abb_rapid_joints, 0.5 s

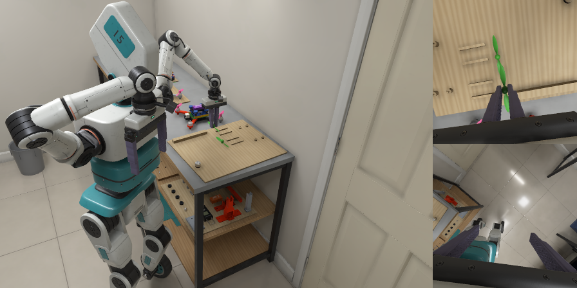R joints 155 42 -113 106 -39 102 -121, 318 -193 403, 0 0 -100, 0 -100 0, 128. L joints 32 134 -80 114 -62 46 -61, 136 597 81, 1 0 -100, -54 -84 0, 15. Torso joints 395. Base. Camera 881 -875 1020, -37 75 -54, 89 46 3
T_ROB_R: MoveAbsJ [155.4,42.4,-112.9,106.0,-39.4,101.6,-120.9], vmax, fine, tool0;
T_ROB_R: g_MoveTo 128.0;
T_ROB_L: MoveAbsJ [32.3,133.9,-79.6,113.6,-61.7,45.7,-60.8], vmax, fine, tool0;
T_ROB_L: g_MoveTo 14.8;
Set_torso [395.4];
Set_base [0.0,0.0,0.0];

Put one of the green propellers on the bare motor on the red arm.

T_ROB_R: MoveAbsJ [155.4,42.4,-112.8,106.1,-39.4,101.6,-120.9], vmax, fine, tool0;
T_ROB_L: MoveAbsJ [35.7,143.2,-93.6,114.7,-55.9,41.5,-56.9], vmax, fine, tool0;
T_ROB_L: g_MoveTo 0.0;
Set_base [0.1,0.0,0.0];
